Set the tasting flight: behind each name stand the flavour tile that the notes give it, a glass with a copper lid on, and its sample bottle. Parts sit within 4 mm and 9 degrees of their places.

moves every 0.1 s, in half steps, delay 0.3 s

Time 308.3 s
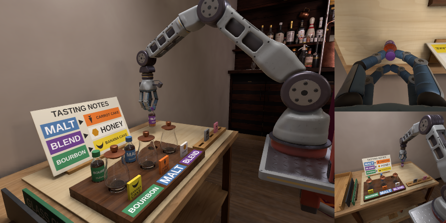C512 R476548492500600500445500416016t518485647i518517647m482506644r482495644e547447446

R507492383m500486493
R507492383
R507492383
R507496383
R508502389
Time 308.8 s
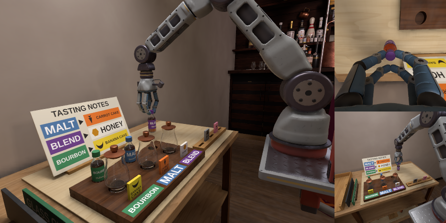C512 R478546463500600500445500416016t518485647i518516647m482506643r482495644e552436431

R506512403
R505520429
R504524459
R501520483
R501512496
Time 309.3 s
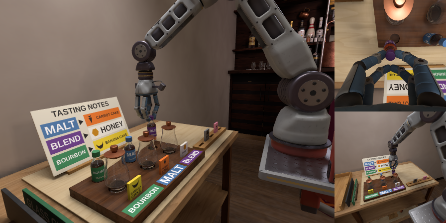C512 R480547436500600501445501416016t518485647i518516647m482506643r482495644e555431418

R500504500
hold
hold
hold
R501502498499500502500
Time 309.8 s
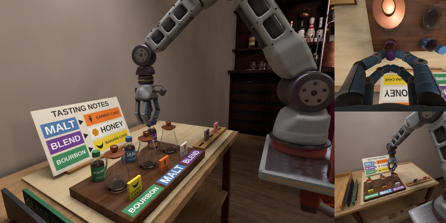C512 R480550432500600500445500416016t518485647i518516647m482506643r482495644e554431416

R503504497
R501506498499500502500
R500508500
R500510500
R500510500
R500510500
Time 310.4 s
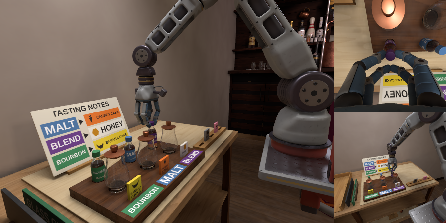C512 R480551432499600499445499416016t518485647i518516647m482506643r482495644e554431416

R500510500
R500510500
R500510500
R500510500
R500508500
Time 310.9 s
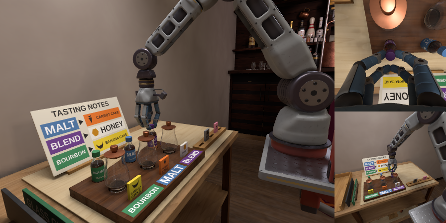C512 R480554432499600499445499416016t518485647i518516647m482506643r482495644e553432416

R500506500
hold
hold
Rt500510496i500485494m500492496r500508496
Rt500501500i500498500m500499500r500501500
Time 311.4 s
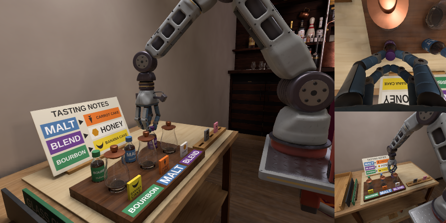C512 R480556432499600499445499416018t518484647i518517647m482507644r482494644e552433417

Rt500499500i500501500m500501500r500499500
hold
Rt500499500m500501500
Ri500501500r500499500
Rt500496500i500504500m500504500r500496500
Rt500492499i500508499m500511501r500488501
Rt500490499i500509499m500516502r500484502
Rt500491499i500510499m500517502r500483502
Rt500495500i500506500r500488502
Ri500502500m500507501
Rr500496500
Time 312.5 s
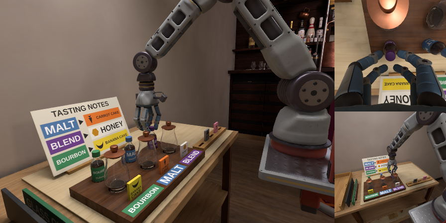C512 R480556432499600499445499416034t518475647i518525647m482517645r482483645e551433417

Rr500498500
R500494500
R500484500
R500464500
R500438500
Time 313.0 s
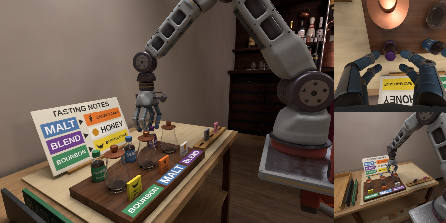C512 R480556432499600499445499416044t518470647i518530646m482529647r482471647e552433417

R500414500
R500398500
R501398498
R501406498
R500426500
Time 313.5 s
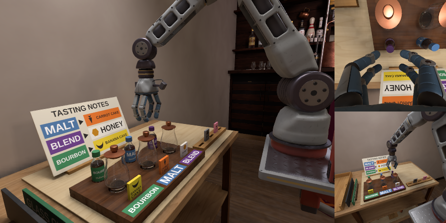C512 R480543432499600499445499416044t518470647i518530646m482529647r482471647e557429415

R500450500
R500474500
R500490500
hold
hold
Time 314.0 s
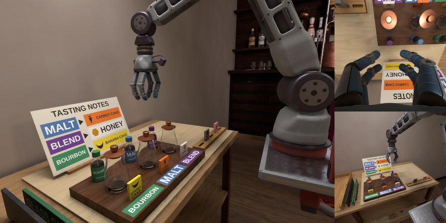C512 R481524432499600499445499416044t518470647i518530646m482529647r482471647e566425413

hold
hold
hold
hold
hold
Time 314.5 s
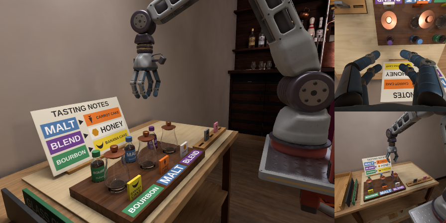C512 R481523432499600499445499416044t518470647i518530646m482529647r482471647e566425413

hold
hold
hold
hold
hold
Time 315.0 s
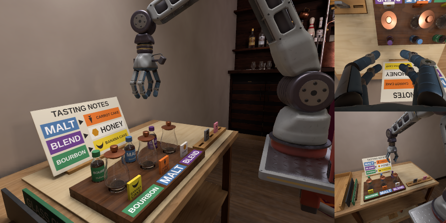C512 R481523432499600499445499416044t518470647i518530646m482529647r482471647e566425413

done
